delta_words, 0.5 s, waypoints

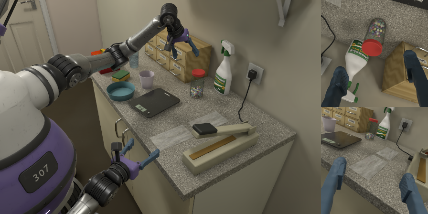R -57 606 595, 50 10 86, 87 0 -50, 88. L 116 456 1038, 39 88 25, -88 28 38, 90. Camera 712, 0 59 81, 100 0 0

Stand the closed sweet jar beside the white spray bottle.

done
